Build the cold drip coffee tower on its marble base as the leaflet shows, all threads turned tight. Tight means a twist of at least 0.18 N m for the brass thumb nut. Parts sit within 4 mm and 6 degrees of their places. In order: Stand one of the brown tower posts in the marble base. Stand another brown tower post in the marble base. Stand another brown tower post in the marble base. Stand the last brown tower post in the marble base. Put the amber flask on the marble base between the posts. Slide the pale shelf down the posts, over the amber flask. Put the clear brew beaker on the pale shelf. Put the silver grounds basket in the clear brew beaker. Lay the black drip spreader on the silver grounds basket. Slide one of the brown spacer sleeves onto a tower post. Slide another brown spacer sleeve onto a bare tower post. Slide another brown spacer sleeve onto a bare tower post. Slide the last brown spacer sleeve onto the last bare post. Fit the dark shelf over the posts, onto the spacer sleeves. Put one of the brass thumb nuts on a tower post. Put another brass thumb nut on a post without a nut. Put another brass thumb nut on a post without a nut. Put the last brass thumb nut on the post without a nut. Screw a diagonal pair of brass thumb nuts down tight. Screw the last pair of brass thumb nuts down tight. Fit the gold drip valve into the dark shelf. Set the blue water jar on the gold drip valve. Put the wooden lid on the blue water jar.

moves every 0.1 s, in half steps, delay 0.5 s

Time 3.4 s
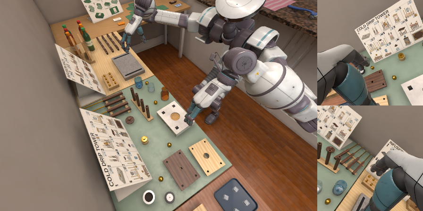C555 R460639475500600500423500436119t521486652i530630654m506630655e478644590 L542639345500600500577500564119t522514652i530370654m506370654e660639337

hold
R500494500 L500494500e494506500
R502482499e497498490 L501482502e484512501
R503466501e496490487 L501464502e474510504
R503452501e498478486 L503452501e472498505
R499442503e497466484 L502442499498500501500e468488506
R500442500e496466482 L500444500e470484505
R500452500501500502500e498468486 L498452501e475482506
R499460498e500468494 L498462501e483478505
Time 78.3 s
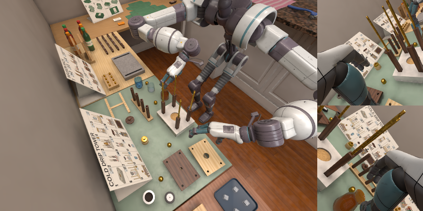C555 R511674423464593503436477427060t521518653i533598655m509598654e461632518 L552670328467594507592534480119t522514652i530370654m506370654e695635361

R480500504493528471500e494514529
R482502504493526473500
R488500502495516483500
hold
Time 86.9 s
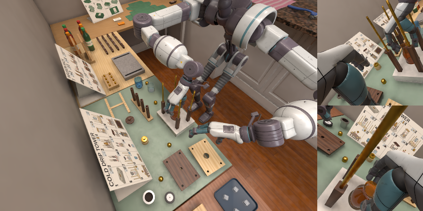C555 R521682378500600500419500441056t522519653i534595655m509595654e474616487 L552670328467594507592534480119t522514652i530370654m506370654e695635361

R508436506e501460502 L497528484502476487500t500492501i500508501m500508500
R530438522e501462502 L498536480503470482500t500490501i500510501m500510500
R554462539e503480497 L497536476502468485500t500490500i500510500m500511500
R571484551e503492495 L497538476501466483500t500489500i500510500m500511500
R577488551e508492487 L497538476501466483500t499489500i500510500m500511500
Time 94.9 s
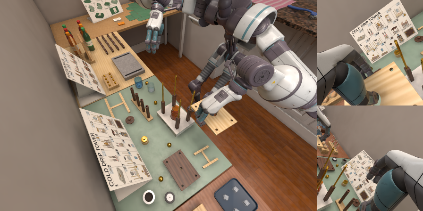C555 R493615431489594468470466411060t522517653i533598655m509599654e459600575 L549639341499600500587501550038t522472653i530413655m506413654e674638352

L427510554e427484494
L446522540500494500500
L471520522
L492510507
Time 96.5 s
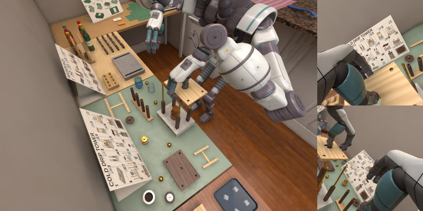C555 R493615431489594468470466411060t522517653i533598655m509599654e459600575 L518629369501600500581499558038t522472653i530413655m506413654e629635346

L498506501
L498500501
hold
hold
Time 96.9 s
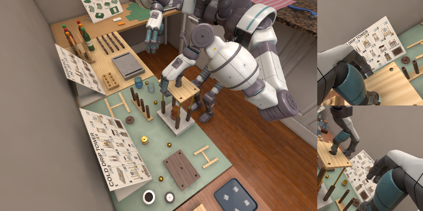C555 R493615431489594467470466411060t522517653i533598655m509599654e459601575 L513632373502600500581498558038t522472653i530413655m506413654e624635347

L500502500
L500506500
L500512500
L500514500
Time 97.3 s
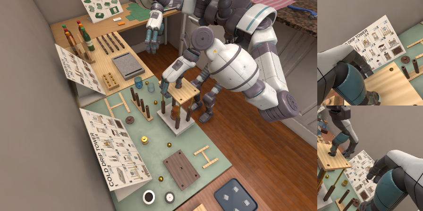C555 R492615431489594467470466411060t522517653i533598655m509599654e459601575 L513634373502600500581499558038t522472653i530413655m506413654e624636347

L500510500
hold
R500500500
hold
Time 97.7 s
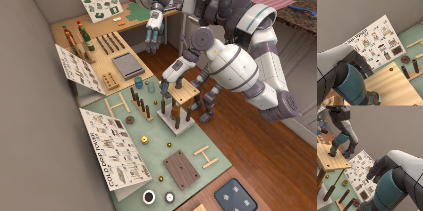C555 R493615431489594467470466411060t522517653i533598655m509599654e459601575 L513634373502600500581499558038t522472653i530413655m506413654e625636347

hold
L500530500
L500560500
L500582500
L499578498e531530505
L500580500e531528505
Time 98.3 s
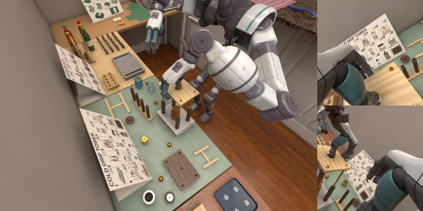C555 R493615431489594467470466411060t522517653i533598655m509599654e459601575 L513636373502600500581499558038t522472653i530413655m506413654e625637347

L500578500
L501578502
L500574500
L500562500
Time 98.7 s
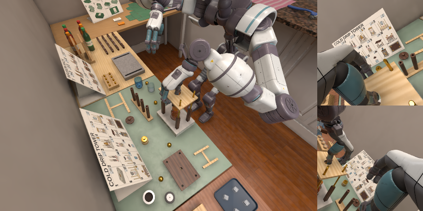C555 R493615431489594467470466411060t522517653i533598655m509599654e459601575 L513648373502600500581498558038t522472653i530413655m506413654e628642348

L500544500
L500522500
hold
hold
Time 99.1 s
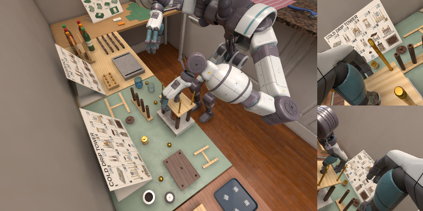C555 R493615431489594467470466411060t522517653i533598655m509599654e459600575 L513663373502600500581498558038t522472653i530413655m506413654e634648349

L500502500
hold
Lt500488498i499507499m500504499
Lt499500500i500501500m500501500
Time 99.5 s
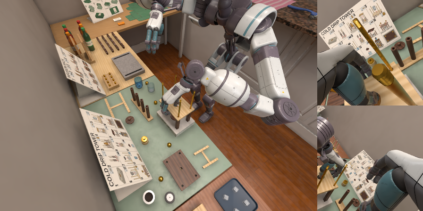C555 R493615431489594467470466411060t522517653i533598655m509599654e459600575 L513671373502600500581499558038t522472653i530413654m506413654e637652350

Lt500501500i500499500m500499500
hold
Lt501500500i500499500m500499500
L500502500t500501500i500499500m500499500
Lt500505500i500495500m500495500
Lt500508500i500492500m500492500
Lt500505500i500494500m500494500
Li500498500
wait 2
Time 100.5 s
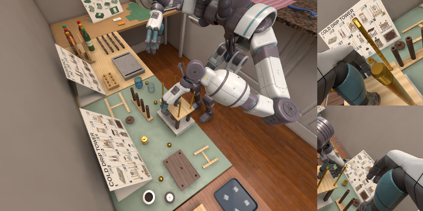C555 R493615431489594468470466411060t522517653i533598655m509599654e459600575 L513671373502600500581498558044t522475653i530410655m506410655e637652350

R495524504504500499500t500498500i500503500m500503500 L501480497500502500500
R488564508510500497500t500494500i500507500m500506500 L503444495e493472492
R481600514515500495500t500492500i500509500m500508500 L512414484499504503500
R480614517515500495500e500540513 L523404467499508504500
R480614517515500493500e502538512 L536408453498512507500
R481610514515500495500e500538513 L543408442499514509500
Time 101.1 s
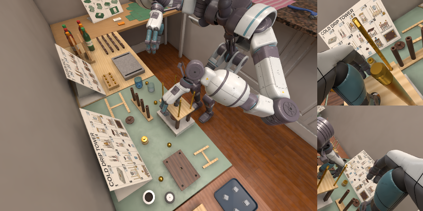C555 R493615431489594467470466411060t522517653i533598655m509599654e459600575 L513671373502600500581498558056t522480653i530404655m506404655e637652350

R481610514517500495500e499540504 L545406442499514509500
R480612515517500495500e499540504 L543408442498514507500
R478612515515500495500e501536504 L541408443498514507500
R480612515515500495500e501536502 L543410442499514509500
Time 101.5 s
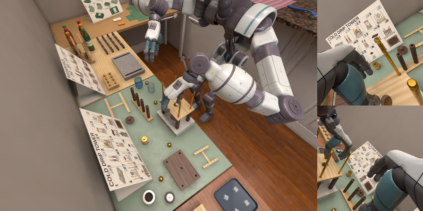C555 R489632433491597475469474409075t522510653i533606655m509606654e459607577 L515657370501600499583500555056t522480653i530404655m506404655e638646348

R481612514515500495500e500540500 L548418445499514509500
R481612514517500495500e499536496 L555430449497518511500
R485590513513500496500 L563446453498522513500
R492546507 L574460456497524516500
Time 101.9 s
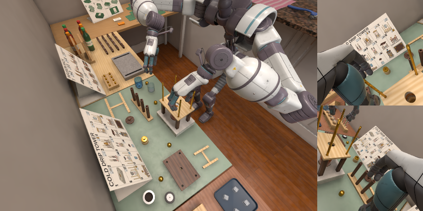C555 R486654437495599486468485406077t522510653i533607655m509607654e459615578 L524639358495600498588506547056t522480653i530404655m506404655e649638347

R498508501 L582476460497528516500
L592488465495530518500
L592498467495532518500
L589502470495532518500
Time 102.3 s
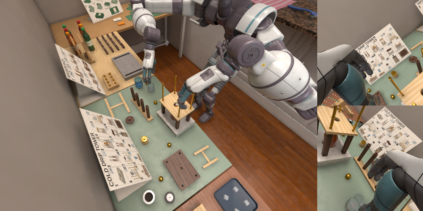C555 R482677440499600497468497405077t522509653i533607655m509607654e459622578 L532622348488599497592512537056t522480653i530404655m506404655e661631348

L574502475498526515500e611408566
L543500484501514510500
hold
hold
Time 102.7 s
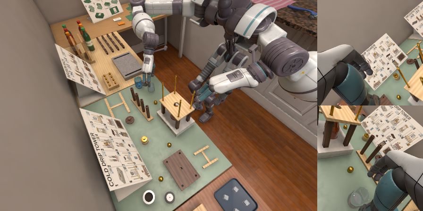C555 R481683441499600500468500405077t522509653i533607655m509607654e459624578 L548616340477597497595524518056t522480653i530404655m506404655e684624354

L497504497
hold
hold
hold
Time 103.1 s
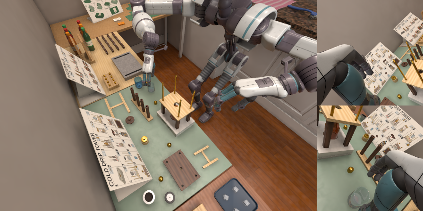C555 R481683441499600500468500405077t522509653i533607655m509607654e459624578 L562615335466594499594534501056t522480653i530405655m506404655e707608367

R502500499 L501500502
R501500497
hold
L502500499
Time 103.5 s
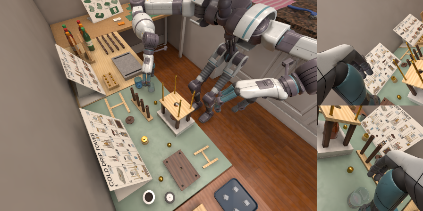C555 R481683441499600500468500405077t522509653i533607655m509607654e459624578 L562616335466594500594534501056t522480653i530405655m506404655e707608367

hold
hold
R501518502
R501542502
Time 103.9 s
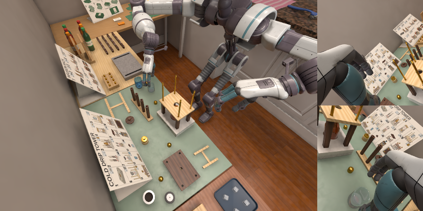C555 R481683441499600500468500405077t522509653i533607655m509607654e459624578 L562616335466594500594534501056t522480653i530405655m506404655e707608367

R501556502
R500554500
R500548500e501518497
R500546500
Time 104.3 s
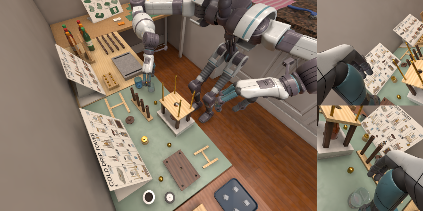C555 R481683441499600500468500405077t522509653i533607655m509607654e459624578 L562616335466594500594534501056t522480653i530405655m506404655e707608367

R499530498
hold
hold
Rt500502500m500499500
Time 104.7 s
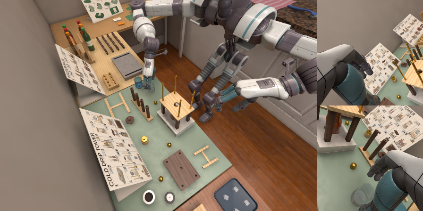C555 R481692441499600500468500405077t522509653i533607655m509607654e459629578 L562616335466594500594534501056t522480653i530405655m506404655e707608367

Rt500506500i500497500m500496500
Ri500496500m500495500
Rt500505500m500495500
Rt500504500i500496500m500495500
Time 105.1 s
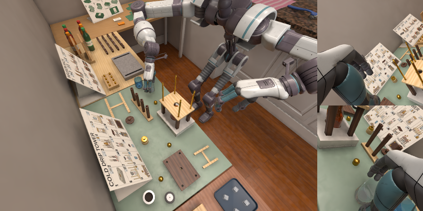C555 R481698441499600500468500405077t522509653i533607655m509607654e459632577 L562616335466594500594534501056t522480653i530405655m506404655e707608367

Ri500496500m500495500
Rt500503500i500496500m500495500
Rt499503500i500495500m500495500
Rt499504500i500495500m500495500
Ri500495500m500495500
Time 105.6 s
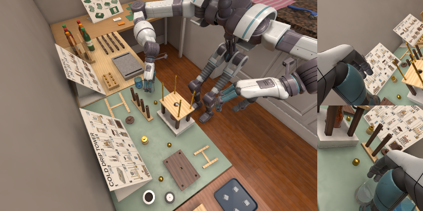C555 R481698441499600500468500405068t522515653i533604655m509602654e460632577 L562616335466594500594534501056t522480653i530405655m506404655e707608367

Rt500504500i500495500m500495500
Rt500504500i500494500m500495500
Rt500504500i500494500m500495500
Rt500499500i500494500m500501500
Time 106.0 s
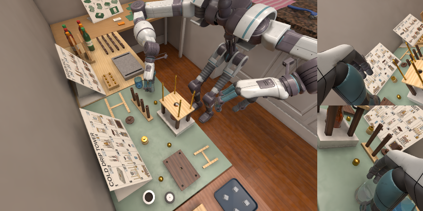C555 R481698441499600500468500405059t522518653i533599655m509596654e460632577 L562616335466594500594534501056t522480653i530405655m506404655e707608367

Ri500494500m500501500
Rt501507499i500497499m500497499
Rt501516497i500495498m500493498
Rt502524496i499492498m499490498
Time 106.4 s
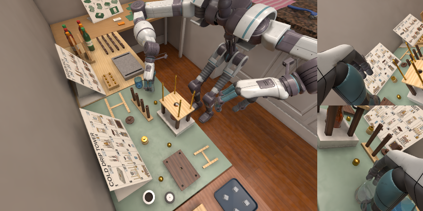C555 R481698441499600500468500405048t521522653i533592655m509590654e460632577 L562616335466594500594534501056t522480653i530405655m506404655e707608367

Rt502521496m499491498
Ri499489498m499490497
Rt501519496
hold
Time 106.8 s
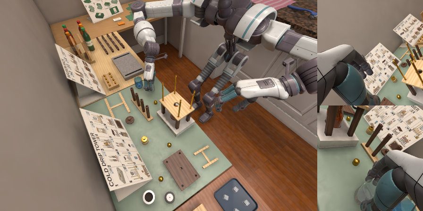C555 R481698441499600500468500405047t521521653i534587655m509590654e460632577 L562616335466594500594534501056t522480653i530405655m506404655e707608367

hold
hold
hold
R498500501
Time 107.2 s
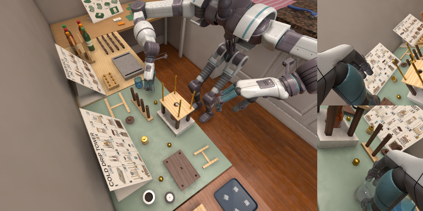C555 R481698441499600500468500405043t522525653i534589655m509589654e460632577 L562616335466594500594534501056t522480653i530405655m506404655e707608367

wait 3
R515468493500504500500
R531436484500508500500
R560422471500512500500e487472445
R584432459500516500500e483476419
R598440452500518500500e484480396
R598442452502520499500e487480385
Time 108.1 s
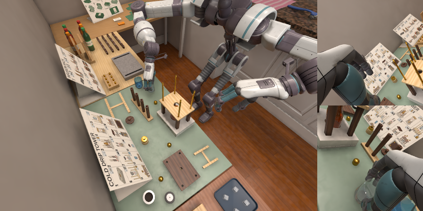C555 R481698441499600500468500405043t522525653i534588655m508589654e460632577 L562616335466594500594534501056t522480653i530405655m506404655e707608367

R596440453502520499500e492472375
R597440455500518500500e499470370
R599440454501518502500e505468364
R597440455501518502500e516464359
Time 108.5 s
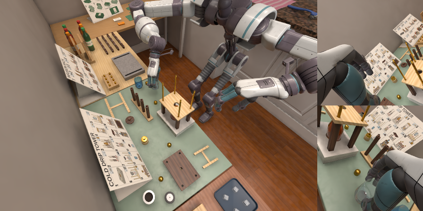C555 R491686436500600500461500408043t522525653i534588655m508589654e457627568 L562616335466594500594534501056t522480653i530405655m506404655e707608367

R596440453502520499500e522460359
R594444453502518499500e533458359
R580450460500516500500
R565460467501512502500
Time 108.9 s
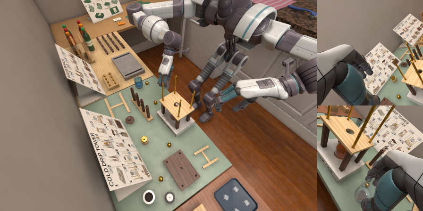C555 R511674427500600500448500414043t522525653i534588655m508589654e456623545 L562616335466594500594534501056t522480653i530405655m506404655e707608367

R554466470500512500500e534458420
R551466469500512500500e538424427
R550464459500516500500e545392429
R543462442500518500500e559380429
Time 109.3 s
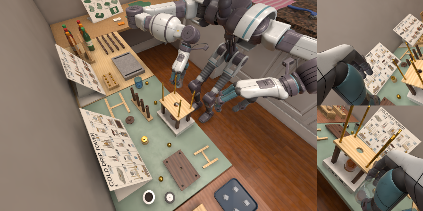C555 R530662418500600500437500422043t522525653i534588655m508589654e460615517 L562616335466594500594534501056t522480653i530405655m506404655e707608367

R515474428500520500500e555398443
R479490421500520500500e536448461
R441496418500514500500e515490481
R416502421499508498500t500520496i498489497m501490497e497512499
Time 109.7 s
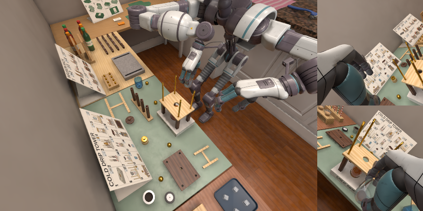C555 R542655412500600500431500428043t522525653i534588655m508589654e467606500 L562616335466594500594534501056t522480653i530405655m506404655e707608367

R404504428e488520510 L496500501
R404506434e487520512
R419516444e490522507
R439526459e491522505
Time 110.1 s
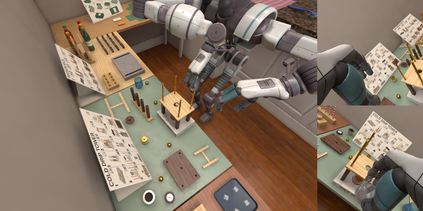C555 R546650399499600501422500438043t522525653i534588655m508589654e477587488 L563616335466594500594534501056t522480653i530405655m506404655e707608367

R464524478
hold
hold
R501498502499500503500
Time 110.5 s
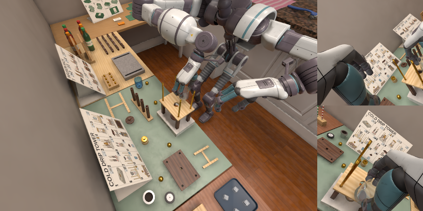C555 R529650384501600501419501441043t521525653i534588654m510589654e477590488 L562616335466594500594534501056t522480653i530405655m506404655e707608367

hold
hold
R502508499503500501500
R503514501503500503500
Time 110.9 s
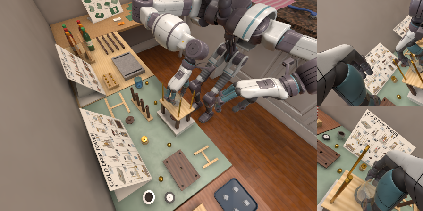C555 R521654377501600501419501441043t521525653i534588654m510589654e476593488 L562616335466594500594534501056t522480653i530405655m506404655e707608367

R503516501503500503500
R502514499
R500514500
R500514500
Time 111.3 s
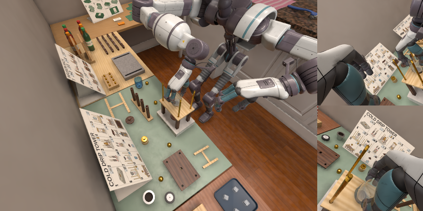C555 R521654378500600500419500441043t521525653i534588654m510589654e476593488 L562616335466594500594534501056t522480653i530405655m506404655e707608367

hold
hold
hold
R500504500t501515498i499492499m499492498
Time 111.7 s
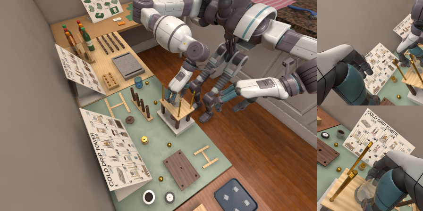C555 R521657378498600502419500441043t521525653i534588654m510589654e476594487 L562616335466594500594534501056t522480653i530405655m506404655e707608367

Rt500505499i500497499m500497499
Rt500499500i500501500m500501500
hold
Ri500501500m500501500
Rt500499500i500501500m500501500
Rt500497500i500503500m500503500
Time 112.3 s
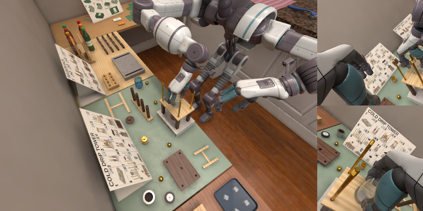C555 R521658378498600502419500441044t521524653i534588654m509589654e476595487 L562616335466594500594534501056t522480653i530405655m506404655e707608367

Rt500494500i499508500m500508500
Rt501491500i499511500m500510500
Rt501491500i500511500m500511500
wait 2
Rt500499500
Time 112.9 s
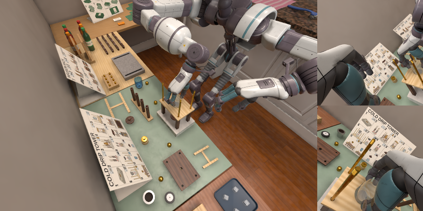C555 R521659378498600502419500441049t521522653i534591654m510591654e476595487 L562616335466594500594534501056t522480653i530405655m506404655e707608367

hold
R500494500 L495504497t500501500i500498500m500499500
R503466501 L472524477501494497500t500504500i500495500m500496500
R508436504e508460504 L444548455502488493500t500508500i500492500m500492500
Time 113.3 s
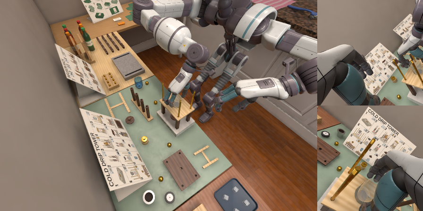C555 R521659378498600502419500441070t521512653i534603654m510603654e476595487 L562616335466594500594534501056t522480653i530405655m506404655e707608367

R526438517 L427564441503484491500t500510500i500490500m500490500
R548460533 L422566439501484491500t500508500i500492500m500492500
R566482548 L424564440501484491500
R574486554e509480495 L426562444501484491500
R576490556e510480493 L426562444501482491500
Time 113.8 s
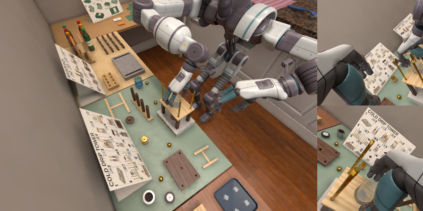C555 R522656378498600502419500441072t521511653i534604654m510604654e476594487 L561617334466594500594534502058t522481653i530403655m506402655e705610366

R569486552500498500500e512480492 L425564442499482490500
R534470542497488503500e497478518 L424566440499484490500
R495448531494478506500e480472550 L423564441499484492500e407534483
R460430525488472508500e464474578 L423562442501484491500e410528487
